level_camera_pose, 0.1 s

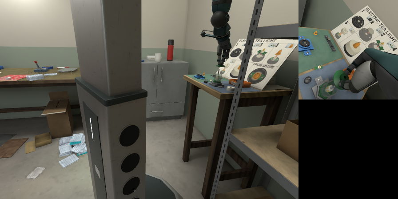R 409 102 867, 1 100 1, 80 -1 60, 9, tips 14 27 124, 16 59 126, 7 44 64. Base. Camera 1034, 1 36 93, 100 -2 0
R602525467501600501580499560009t500500500i500500500m500500500 B500500500

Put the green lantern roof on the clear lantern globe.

R600527464500600500581500559000t501513496i502489496m500501498
